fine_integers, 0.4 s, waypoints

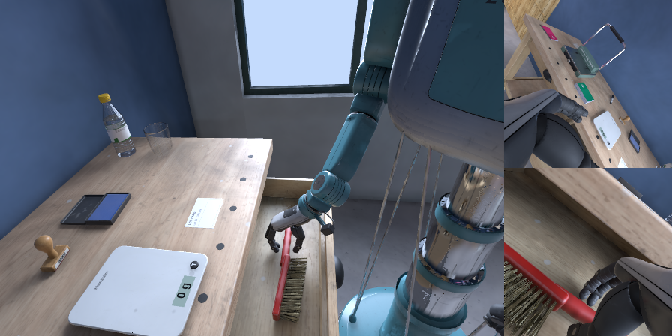R 290 -278 744, 7 6 -100, 66 -76 0, 36, tips 15 20 124, 24 70 125, 7 71 126. L 337 118 1151, 8 -99 -14, -92 -12 37, 96, tips 15 12 123, 21 -106 124, 4 -106 125. Camera 599 114 1369, -42 -70 -58, -82 56 -9
28961,-27769,74385,-29078,-10851,-1402,3594,1454,1985,12427,2373,7025,12518,689,7132,12572,33688,11821,115055,15302,-9475,9305,9600,1515,1194,12311,2122,-10561,12426,406,-10614,12531

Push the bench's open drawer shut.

28964,-27760,74991,-29079,-10849,-1402,3980,1463,1853,12427,2378,7570,12516,689,7524,12474,33687,11822,115056,15301,-9476,9304,9600,1514,1192,12312,2123,-10561,12426,406,-10614,12531
